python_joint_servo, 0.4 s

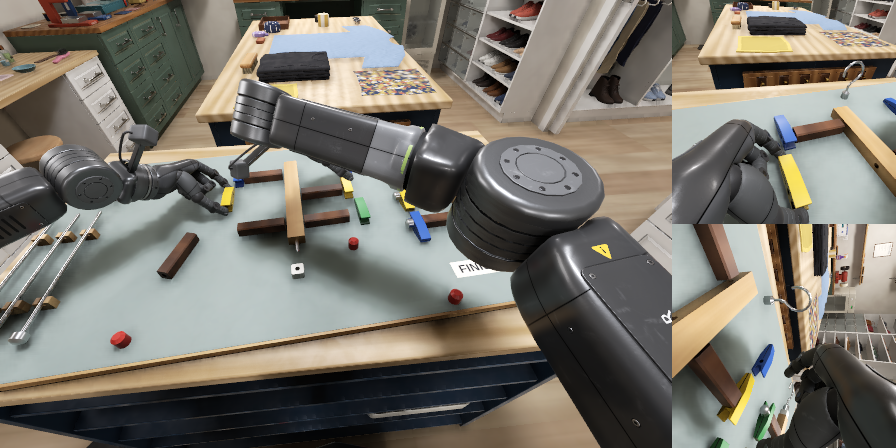R joints 106 -15 -89 54 42 -96 32, 625 73 87, 21 -66 -72, 95 30 0, 52, tips 15 1 124, 15 93 126, 6 43 74, -10 40 66, -21 40 59. L joints 97 78 -89 108 80 -39 66, 554 310 31, 18 -60 -78, -96 -30 0, 40, tips 15 -8 124, 15 -81 125, 7 -45 62, -10 -43 56, -22 -42 51. Torso joints 188. Base. Camera 157 16 392, 69 11 -72, 14 -99 -2
right.servo_j([1.856, -0.264, -1.561, 0.950, 0.725, -1.673, 0.566])
right.gripper.move(0.052)
right.move_thumb(0.015, 0.001, 0.124)
right.move_index(0.015, 0.093, 0.126)
right.move_middle(0.006, 0.043, 0.074)
right.move_ring(-0.010, 0.040, 0.066)
right.move_little(-0.021, 0.040, 0.059)
left.servo_j([1.693, 1.363, -1.549, 1.892, 1.394, -0.676, 1.145])
left.gripper.move(0.040)
left.move_thumb(0.015, -0.008, 0.124)
left.move_index(0.015, -0.081, 0.125)
left.move_middle(0.007, -0.045, 0.062)
left.move_ring(-0.010, -0.043, 0.056)
left.move_little(-0.022, -0.042, 0.051)
torso.move(0.188)
base.move(0.000, 0.000, 0.000)

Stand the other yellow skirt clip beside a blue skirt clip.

right.servo_j([1.856, -0.248, -1.555, 0.967, 0.727, -1.677, 0.572])
right.gripper.move(0.051)
right.move_thumb(0.015, 0.004, 0.124)
right.move_index(0.015, 0.091, 0.126)
right.move_ring(-0.010, 0.040, 0.065)
right.move_little(-0.022, 0.040, 0.059)
left.servo_j([1.692, 1.361, -1.549, 1.891, 1.388, -0.678, 1.147])
left.gripper.move(0.025)
left.move_thumb(0.016, -0.021, 0.124)
left.move_index(0.016, -0.068, 0.124)
left.move_middle(0.007, -0.045, 0.063)
left.move_little(-0.021, -0.042, 0.051)
